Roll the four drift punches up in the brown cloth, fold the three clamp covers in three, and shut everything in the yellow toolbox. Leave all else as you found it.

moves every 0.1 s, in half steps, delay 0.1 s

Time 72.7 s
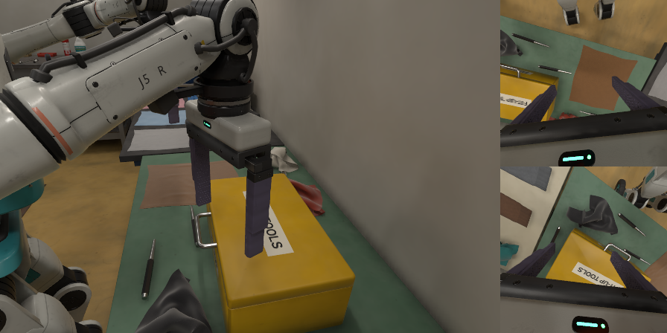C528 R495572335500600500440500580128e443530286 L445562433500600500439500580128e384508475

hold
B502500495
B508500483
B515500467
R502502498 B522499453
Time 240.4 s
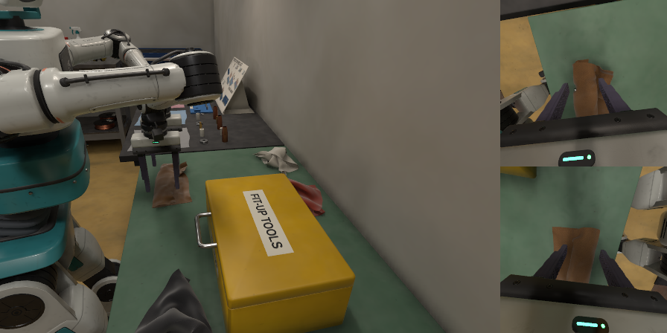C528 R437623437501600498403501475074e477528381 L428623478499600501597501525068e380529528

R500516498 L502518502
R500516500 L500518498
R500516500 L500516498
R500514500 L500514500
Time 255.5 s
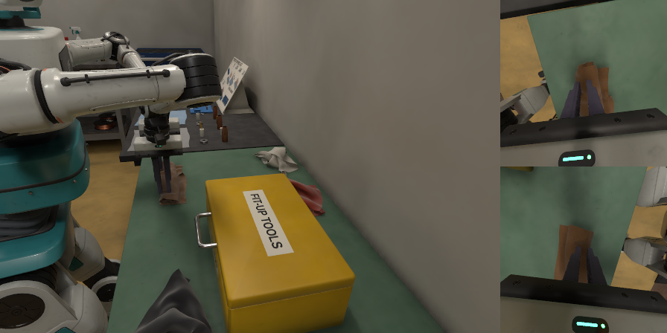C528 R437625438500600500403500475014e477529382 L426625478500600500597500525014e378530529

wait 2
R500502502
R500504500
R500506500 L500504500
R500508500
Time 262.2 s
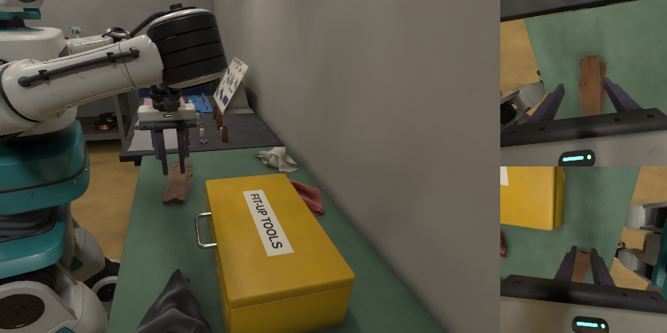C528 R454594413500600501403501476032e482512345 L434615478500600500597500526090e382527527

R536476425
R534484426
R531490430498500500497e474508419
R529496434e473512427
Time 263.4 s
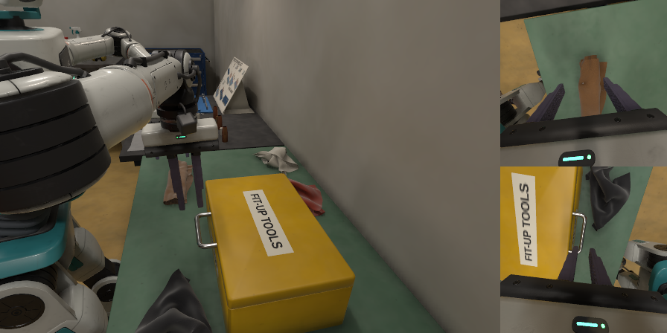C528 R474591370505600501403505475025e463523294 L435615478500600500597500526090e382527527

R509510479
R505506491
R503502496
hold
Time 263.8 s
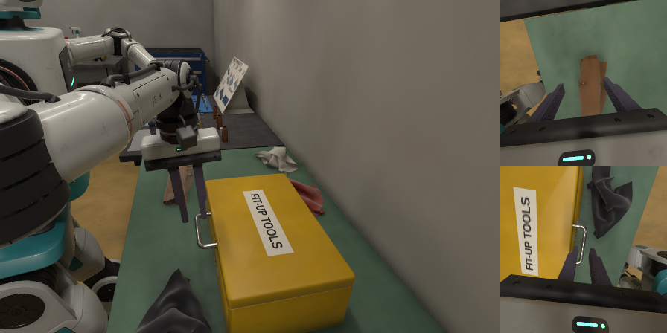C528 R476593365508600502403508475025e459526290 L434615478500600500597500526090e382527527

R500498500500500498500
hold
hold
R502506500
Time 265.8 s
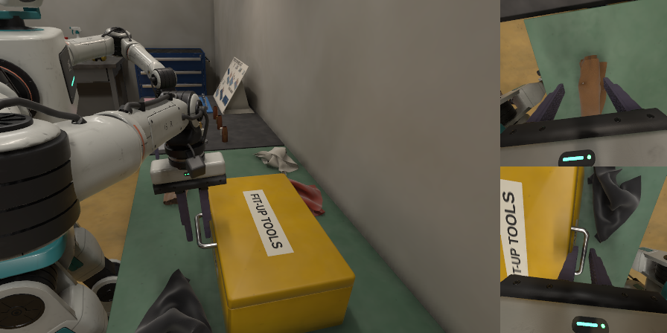C528 R477605365506600501403506475025e460529291 L435615478500600500597500526090e382527527

hold
hold
hold
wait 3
R500492500
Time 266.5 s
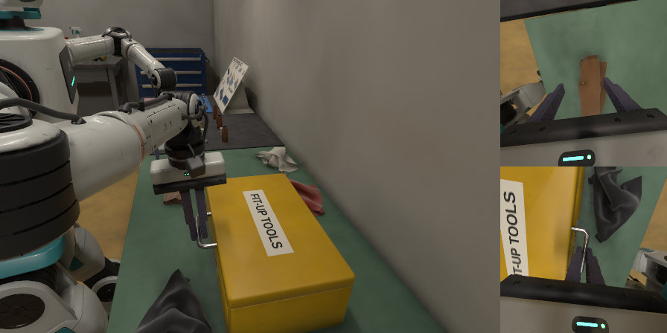C528 R478605365506600502403507475010e460529291 L435615478500600500597500526090e382527527

R500484500
R502472502500500498500
R504464503
R506458503501500496500
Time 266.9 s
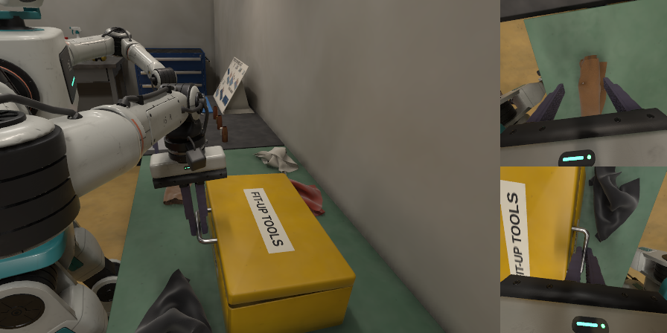C528 R478601365507600502404507475010e460528291 L435615478500600500597500526090e382527527

R508454503501502494500e496484497
R510454504503502492500e493484495
R512454504503502492500
R514454504502500490500
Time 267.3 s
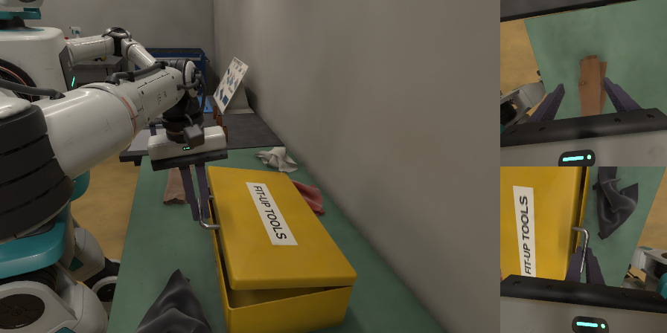C528 R480591366510599503404511475010e459526290 L435615478500600500597500526090e382527527

R516454504502500490500
R516458504502502490500
R516464504503502492500
R514472504503500494500
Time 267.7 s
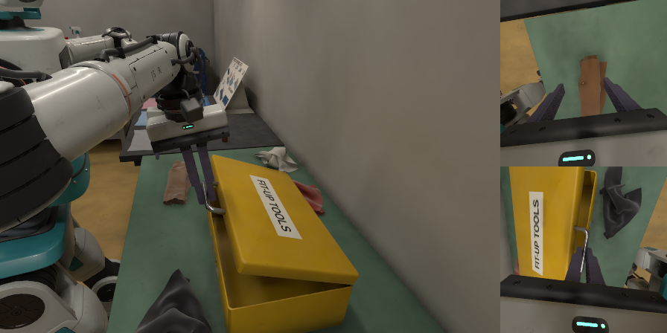C528 R483582367517598504405517475010e459524290 L435615478500600500597500526090e382527527

R510480504501500494500
R506490503
hold
hold
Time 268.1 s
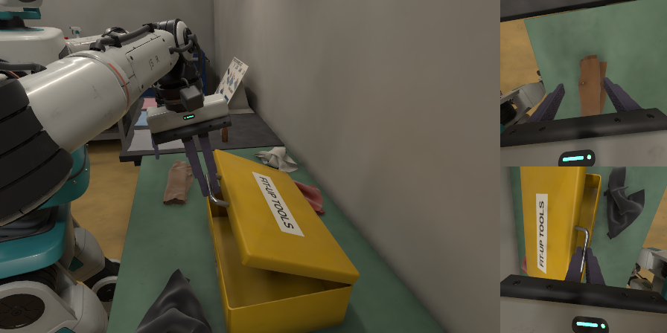C528 R485578367520598505405520475010e459523290 L434615478500600500597500526090e382527527

hold
R506490503501500496510
R512480504503500494504
R519468507504500490500
R527460508504500486500
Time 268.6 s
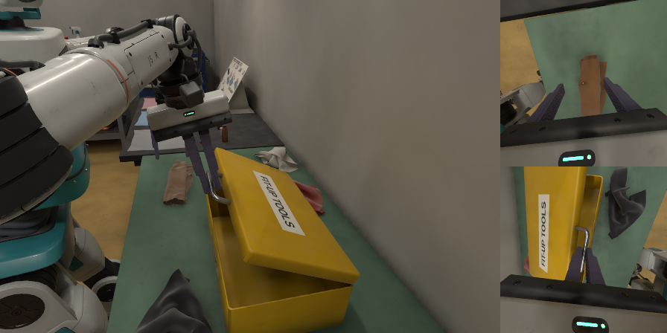C528 R486576367521598506406522475010e459522291 L434615478500600500597500526090e382527527

R537456510505500483500
R543454511505500483500
R547454511505502481500
R548454514505500479500
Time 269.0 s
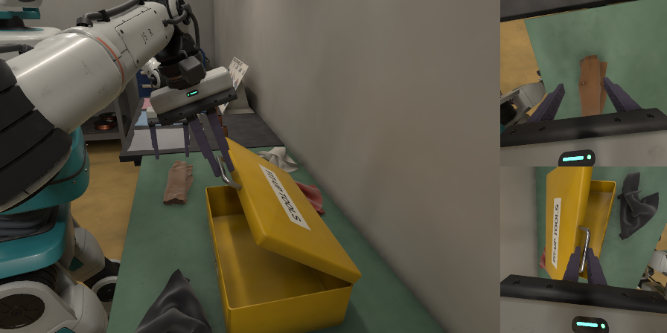C528 R492567369532594509409533476014e459520291 L434615478500600500597500526090e382527527

R550458514505500479500
R553460512505500479500e499486504
R555462513505500481500
R554464515505500481500
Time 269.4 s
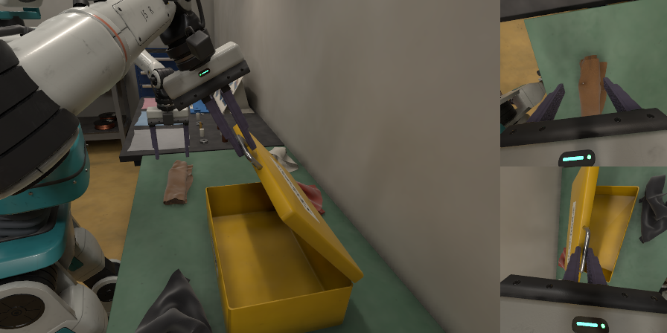C528 R503557372546588512415548478014e460518293 L434615478500600500597500526090e382527527

R554468515505500481500
R556470515505500483500
R556474515504500484500
R556478515504500484500
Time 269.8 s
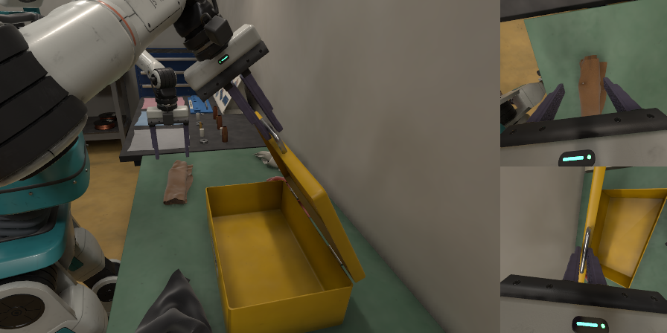C528 R515549375558580515422560480014e462516295 L434615478500600500597500526090e382527527

R558480515504500484500
R558482515502500486500
R552488514502500490500
R547492511503500492500
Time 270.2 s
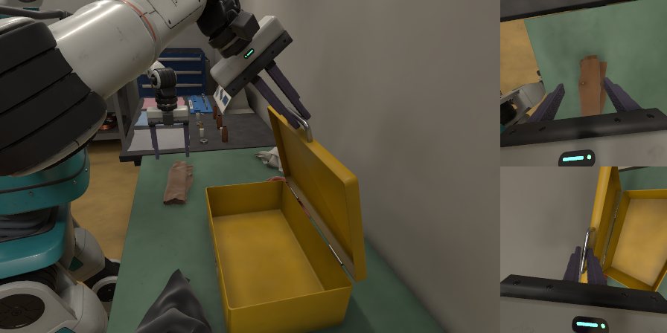C528 R528545379566573517429568482014e464516298 L434615478500600500597500526090e382527527

R537494508503500492500e505494509
R525496506
R514496504
hold
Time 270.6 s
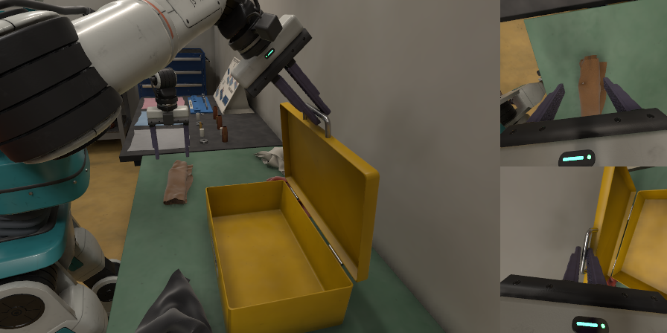C528 R536543381569570518432571483014e466515300 L435615478500600500597500526090e382527527

hold
hold
R500500500
R504500501
R508500501
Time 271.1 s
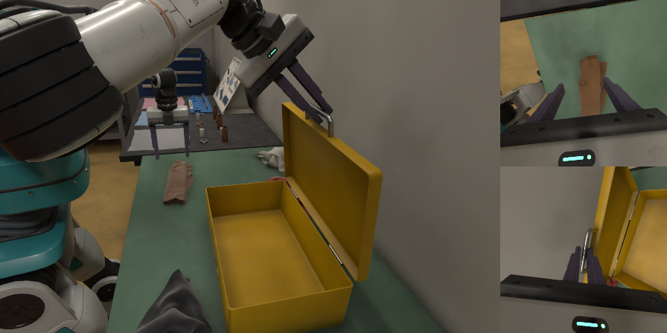C528 R537543381569570518432572483014e466515300 L434615478500600500597500526090e382527527

R510500504500500498500
R510500504
R510500504
R512500504
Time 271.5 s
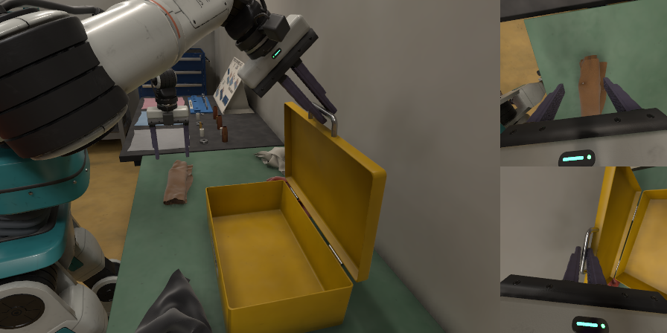C528 R539543381570569518433572483014e467514301 L434615478500600500597500526090e382527527

R512500504
R512500502
R512500502
R510500502500500498500
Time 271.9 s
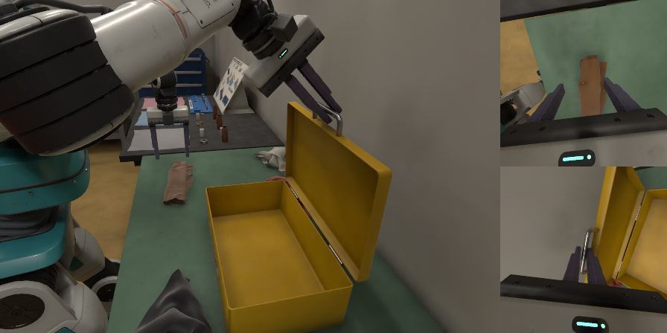C528 R542543382570569518433572483014e467514302 L434615478500600500597500526090e382527527

R510500504
R510500504
R512500504
R512500502
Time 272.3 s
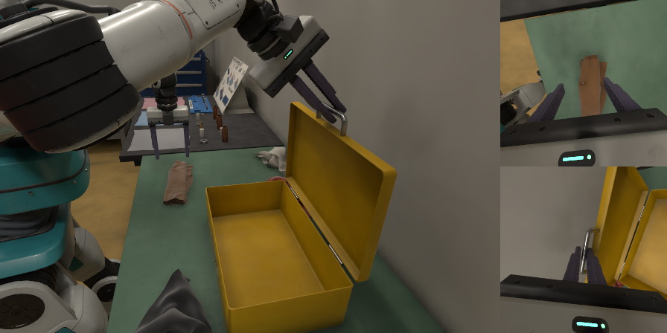C528 R544543383570569518433573483014e468514303 L434615478500600500597500526090e382527527

R512500502
R512500504500500498500
R510500504
R510502502
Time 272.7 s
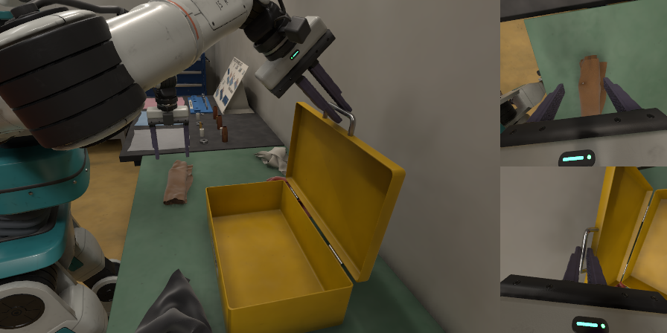C528 R547543383571568518434573483014e469514304 L435615478500600500597500526090e382527527

R510502502
R512502504
R512502504500500498500
R510502504
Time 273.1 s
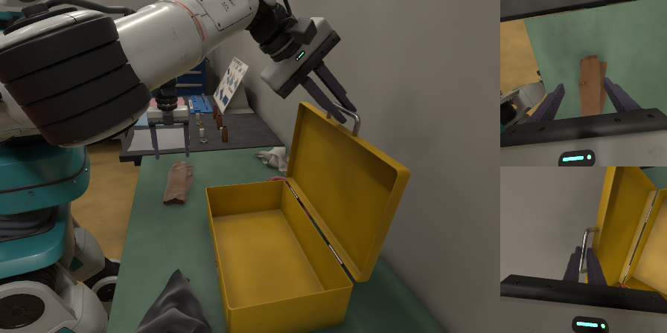C528 R549544384571568518434573483014e470514305 L434615478500600500597500526090e382527527

R510502504
R510502502
R510502502
R510502502
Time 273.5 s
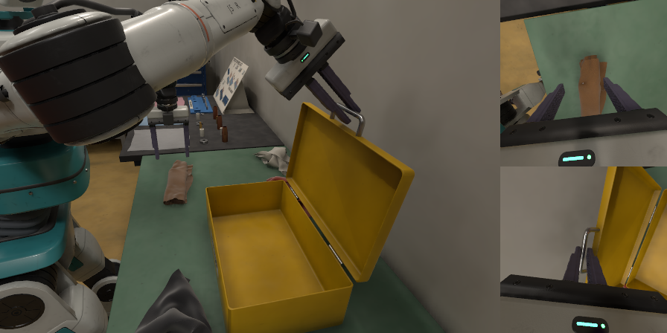C528 R551544385571568518435574483014e470514306 L434615478500600500597500526090e382527527

R512502504
R512502504
R510502504
R510502502
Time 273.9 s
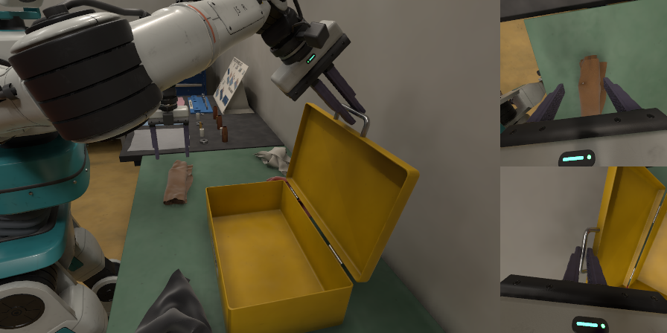C528 R554544385571568518435574483014e471514308 L435615478500600500597500526090e382527527

R510502502
R510502504
R510502504e501496504
R512504504e500496502
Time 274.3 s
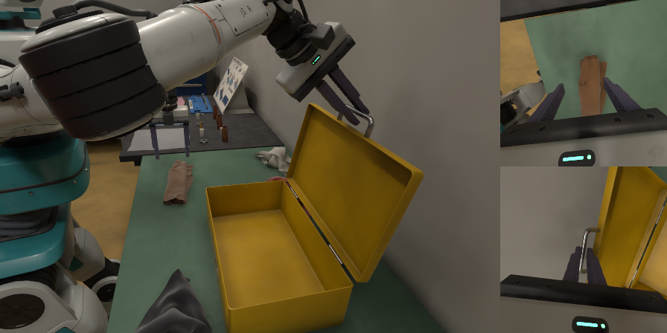C528 R556545386571568518435574483014e472514309 L435615478500600500597500526090e382527527

R512504502e501496504
R510504502
R510504502
R510504502
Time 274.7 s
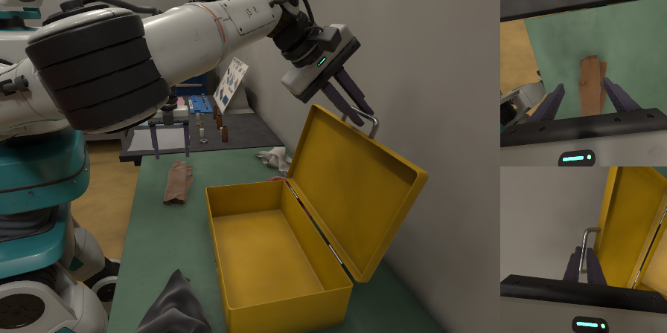C528 R559546387571567518435574483014e473513310 L434615478500600500597500526090e382527527

R510504504
R510502504
R510502502500500498500
R510502504
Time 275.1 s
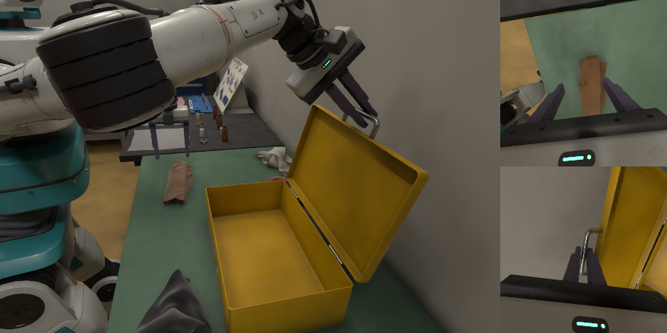C528 R561546387571568518435574483014e473514312 L434615478500600500597500526090e382527527

R510504504
R512504504
R514502502
R512500502
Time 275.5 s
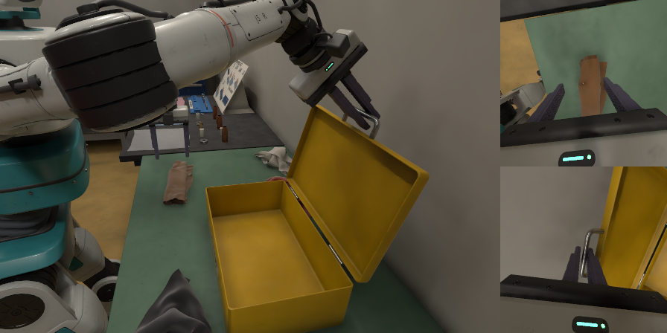C528 R562548388572567518435574483015e474514313 L434615478500600500597500526090e382527527

R510498502
hold
hold
R500494500
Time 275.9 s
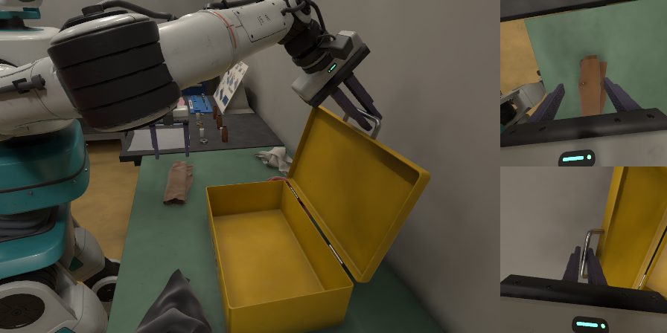C528 R563548388572567518435574483015e475514313 L434615478500600500597500526090e382527527

R496490499500500500503
R490484496
R483476495500500498506
R473468494
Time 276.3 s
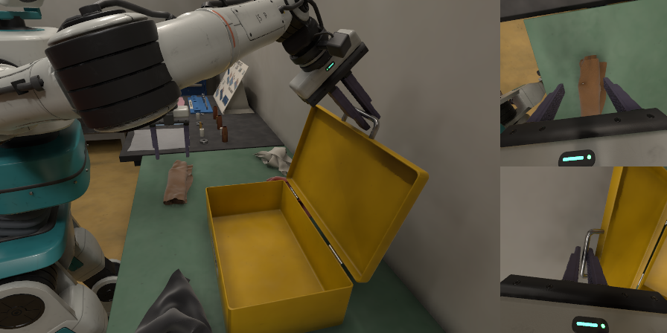C528 R562547387571568518434573483015e474514313 L435615478500600500597500526090e382527527

R465470492500500502506
R461470490499500506500
R457474489497498508503
R461474490497498508500
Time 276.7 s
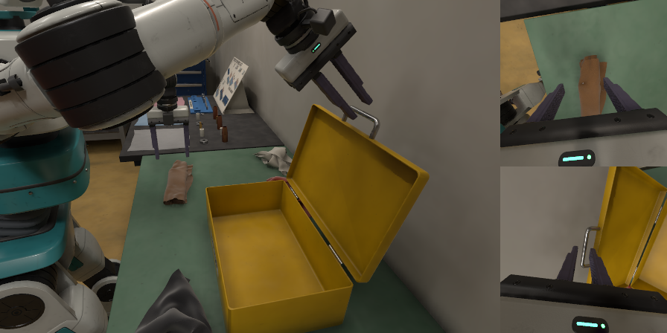C528 R554540385570569518433573483030e472512309 L435615478500600500597500526090e382527527

R471480491499500508500
R484490496499502506500
hold
hold
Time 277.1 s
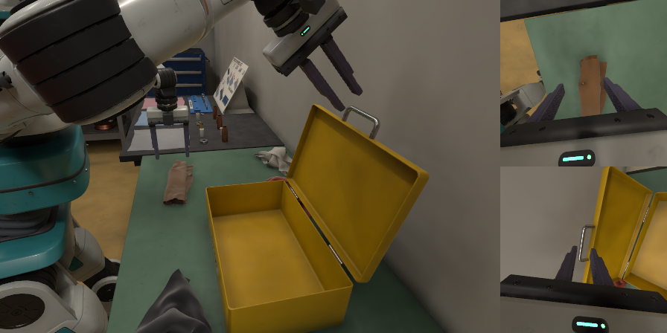C528 R548536384567572517430569482030e471510308 L434615478500600500597500526090e382527527

hold
R485506506499500504503
R466514511496500510507e497488504
R445524518496500516500
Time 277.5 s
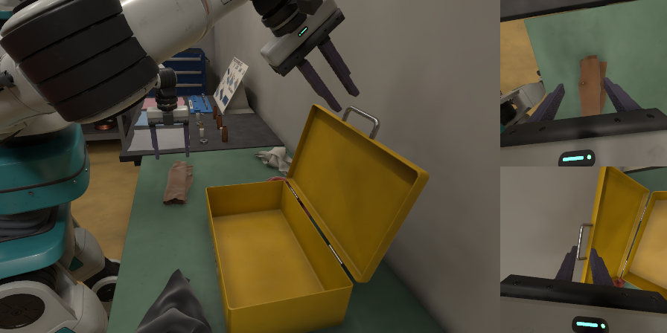C528 R546537385565574517429568482030e471510309 L435615478500600500597500526090e382527527

R429530525495500519506
R418536530494500523500
R414542533494500525506
R412544535494500523500
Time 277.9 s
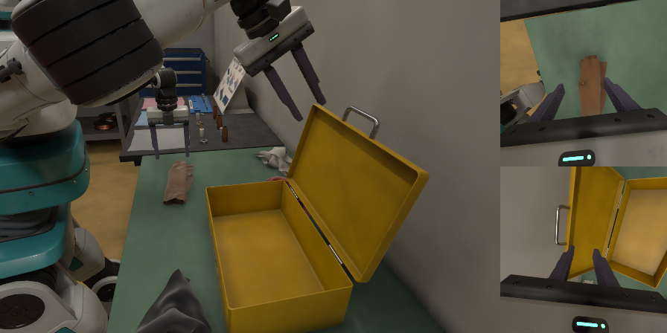C528 R530544390553583514419555479049e471508311 L434615478500600500597500526090e382527527

R413544537495500521505e510488528
R415544539495498521500e511488532
R417546542495498521506e513492536
R420548544495500519500e514494543
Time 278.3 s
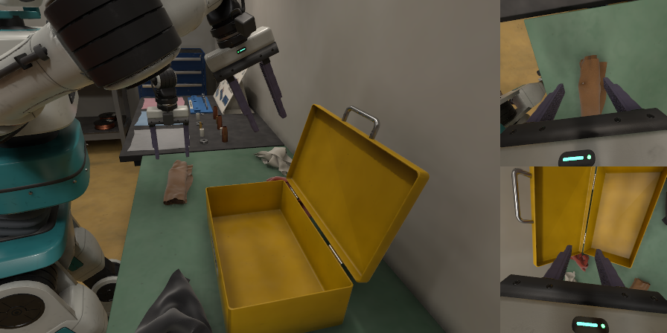C528 R510554399539591510411540477060e474506318 L434615478500600500597500526090e382526527

R422548547495500517505
R422548549497500518500
R421548551497500518505
R423550551495500517500
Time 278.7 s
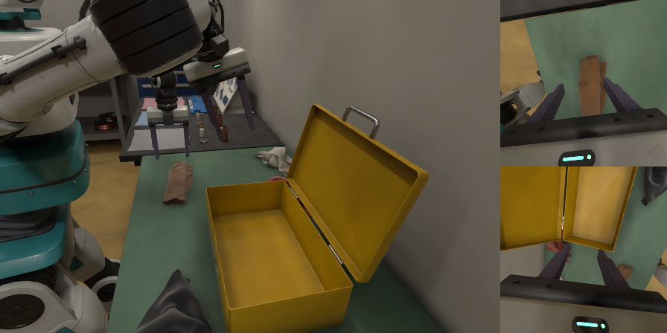C528 R493565409527596507407527476070e477505328 L434615478500600500597500526090e382527527

R425550551496500516505e513504563
R428552549498500514500e511508562
R430554548498500514504e511516562
R430558546498498514500e507516562
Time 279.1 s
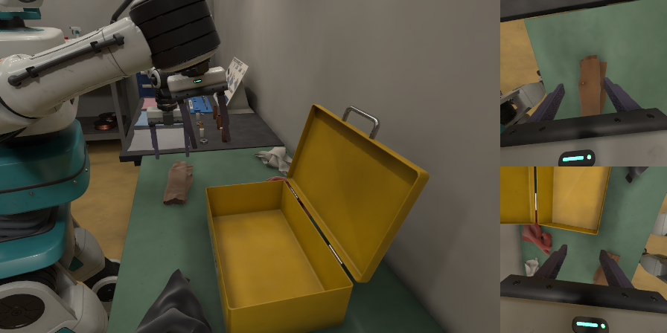C528 R476577421516599503404516476079e480506343 L434615478500600500597500526090e382527527

R433560542498498512504
R437562539498500510500
R440566537500500510504
R442572534500500510500
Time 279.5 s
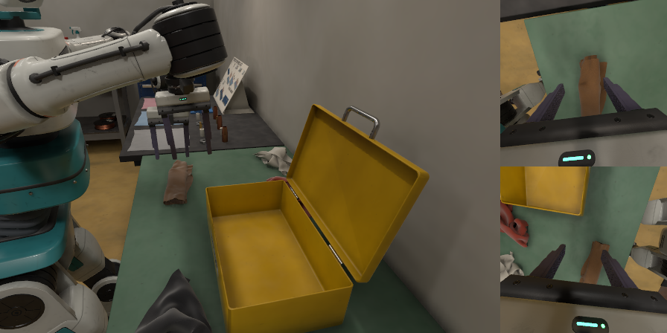C528 R461591430507600501403507475087e481511357 L434615478500600500597500526090e382527527

R447574530499500508500
R451572527499500506500
R458566524499500506503e493534543
R469552517
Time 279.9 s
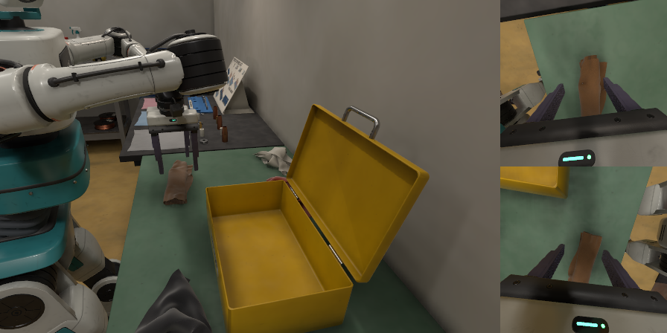C528 R449607436501600500403501475090e481520370 L434615478500600500597500526090e382527527

R478538513502500502500
R489520506
hold
hold
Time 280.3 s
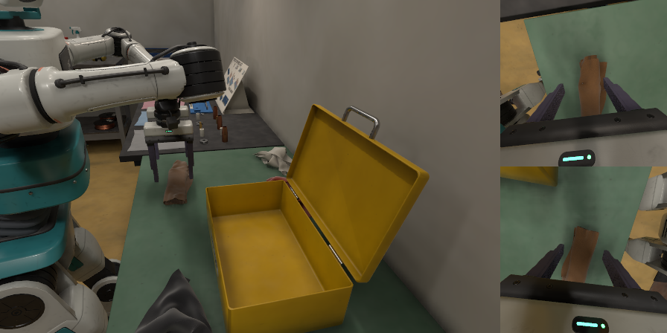C528 R446614439500600500403500475090e480525375 L435615478500600500597500526090e382527527

hold
R500506500 L507506505500500500503
R498514500500500500497 L515514510500500500506
R498524500 L520522513
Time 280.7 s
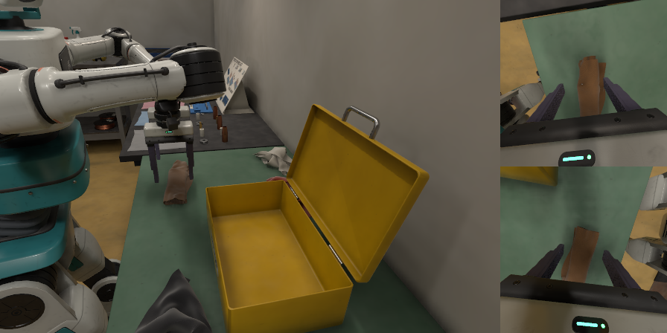C528 R446615439500600500403500475090e480526375 L436616478500600500597500526090e382527527

R500530500 L522526516500500500508
R500532500 L520530513
R500532500 L515530508
R500530500 L507530505
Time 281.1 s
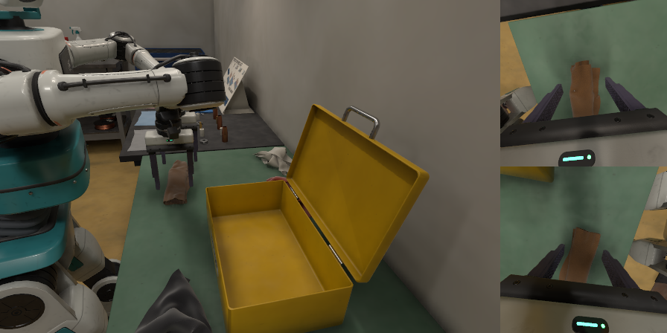C528 R445621439500600500403500475087e480529376 L440622481499600500597500526098e385530526

R498528500 L502528502e502506500
R498524500 L500524500
R500520500e499508506 L500518500
R502514500e499500504 L500514500
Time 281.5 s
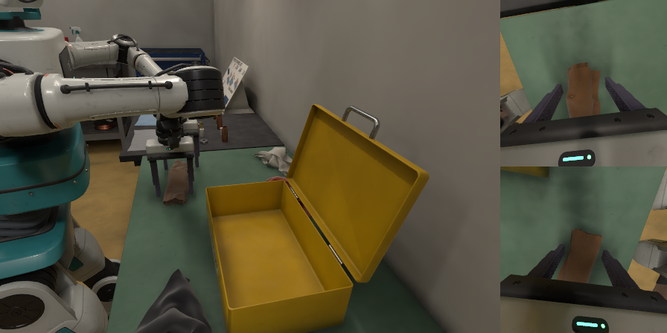C528 R445627438500600500403500475087e479533377 L441627482500600500597500526098e386532526

R500510500 L500510500
R500508500 L500508500
R500506500 L500506500
R500504500 L500504500
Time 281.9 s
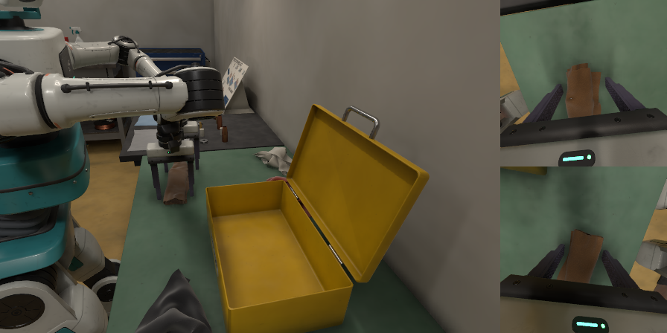C528 R445630439500600500403500475087e479534378 L441630482500600500597500526098e387533526

L500504500
R500502500
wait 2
R500502500500500500492 L498502500500502500491
R500504500500500500485 L496504499500502500482
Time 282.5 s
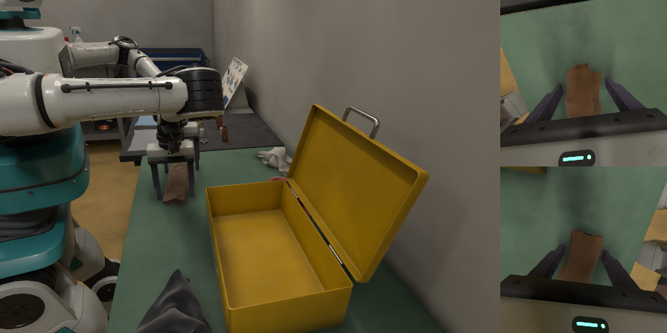C528 R445630439500600500403500475087e479534378 L441630482500600500597500525098e387534526

L496504499500500500500
R500504500500500500478 L494504499500500500474
L494504499500500500500
R500504500500500500493 L498504500500500500489
